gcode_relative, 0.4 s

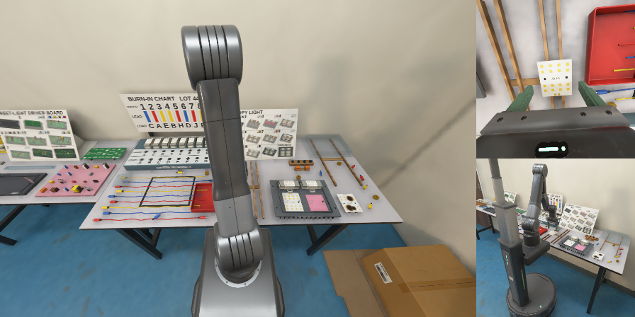R 395 15 67, 0 0 -100, -3 100 0, 92. Base. Head 0 45. Camera -88 0 709, 71 0 -71, 0 -100 0

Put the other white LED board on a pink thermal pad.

G91 G1 X0.2 Y0.5 Z-36.0 A0.0 B0.2 C-0.5 S91.5
